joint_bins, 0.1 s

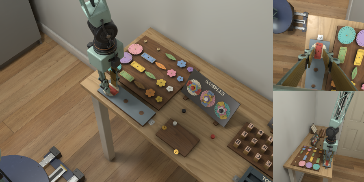R joints 22 47 122 -1 10 -111, 621 -243 51, 0 0 -100, 100 0 0, 35. Torso joints 207. Base. Camera 75 -903 1185, 43 40 -81, 67 -74 -1

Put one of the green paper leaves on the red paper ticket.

128 127 125 130 133 126 41 128 128 128 128
